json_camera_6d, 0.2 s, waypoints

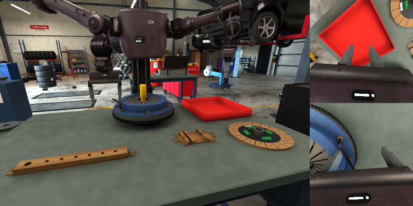R -202 -12 627, 0 96 29, -96 8 -28, 96. L 350 -138 732, 1 95 30, -45 27 -85, 37. Base. Camera 1135, -1 -96 -29
{"right": {"position": [-0.202, -0.012, 0.627], "rotation": [0.296, 0.273, -0.915, -0.955, 0.083, -0.285], "gripper": 0.096}, "left": {"position": [0.350, -0.138, 0.732], "rotation": [0.894, 0.123, -0.430, -0.447, 0.270, -0.853], "gripper": 0.037}, "base": [0.000, 0.000, 0.000]}

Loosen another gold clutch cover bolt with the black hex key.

{"right": {"position": [-0.221, -0.005, 0.607], "rotation": [0.233, 0.286, -0.929, -0.972, 0.067, -0.223], "gripper": 0.096}, "left": {"position": [0.351, -0.137, 0.732], "rotation": [0.894, 0.123, -0.430, -0.447, 0.271, -0.853], "gripper": 0.037}, "base": [0.000, 0.000, 0.000]}
